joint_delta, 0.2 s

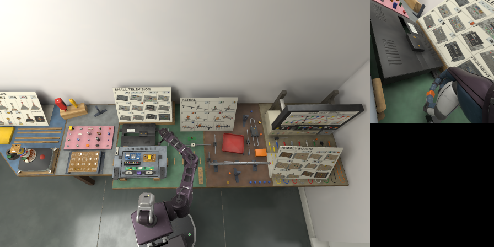R joints 61 35 -76 59 60 -39 19, 641 -218 792, 0 0 -100, 98 19 0, 4, tips 15 25 91, 16 47 93, 5 37 57, -8 34 51, -18 33 46. Torso joints 664. Base. Camera -67 -122 2472, 40 -16 -90, -35 -94 1

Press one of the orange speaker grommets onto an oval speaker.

R546545489607494435550496t500503498i501493496m500500498r500500499l500500499 B500500500
